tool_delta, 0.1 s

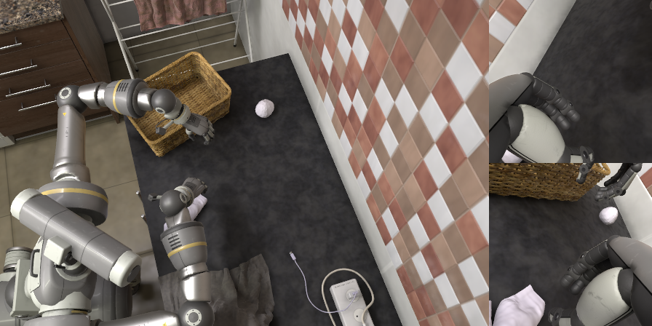R -198 1407 548, 0 100 0, 38 0 93, 23, tips 13 21 104, 18 57 106, 3 57 105, -10 58 102, -23 59 92. L -176 1379 728, 0 100 0, -96 0 26, 28, tips 13 -19 105, 18 -60 105, 3 -60 105, -10 -60 102, -23 -62 92. Camera 1529, -2 91 42, 100 2 0

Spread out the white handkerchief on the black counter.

R516514523499500488501t500499500i500500500m500500500r500500500l500500500 L499488512500500502501t500500500i500500500m500500500r500500500l500500500
